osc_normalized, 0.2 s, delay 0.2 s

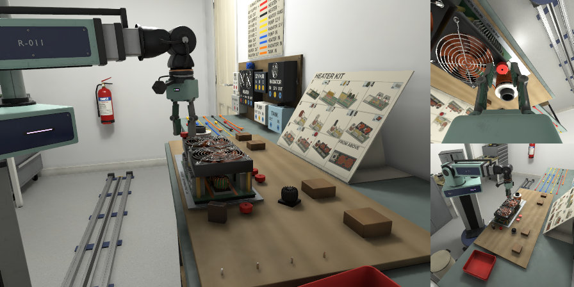R 302 435 126, 0 0 -100, -99 -16 0, 34. Base. Camera 829 -141 276, -58 78 -24, 81 59 -3

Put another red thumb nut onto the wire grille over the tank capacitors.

[0.009, 0.000, 0.060, 0.029, -0.015, 0.467, 0.28, 0.000, 0.000, 0.000]
